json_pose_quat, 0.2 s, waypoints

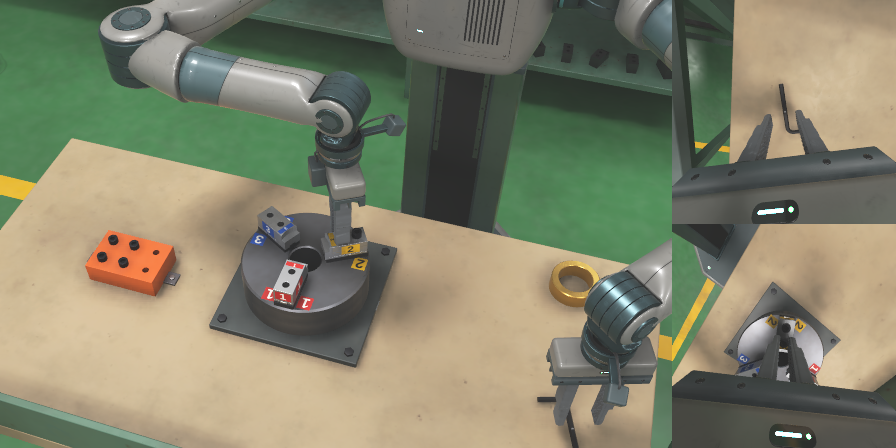R 519 -94 136, 0 0 -100, 87 50 0, 16. L 679 317 45, 0 0 -100, 32 -95 0, 44. Base. Camera 1361 171 1137, -63 -20 -75, -30 95 -1
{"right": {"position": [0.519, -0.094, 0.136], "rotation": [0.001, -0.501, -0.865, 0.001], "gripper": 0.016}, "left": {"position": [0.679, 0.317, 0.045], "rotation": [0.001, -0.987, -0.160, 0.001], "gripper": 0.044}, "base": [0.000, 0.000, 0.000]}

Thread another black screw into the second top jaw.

{"right": {"position": [0.522, -0.095, 0.136], "rotation": [0.001, -0.501, -0.866, 0.002], "gripper": 0.014}, "left": {"position": [0.679, 0.316, 0.044], "rotation": [0.002, -0.987, -0.160, -0.001]}, "base": [0.000, 0.000, -0.001]}
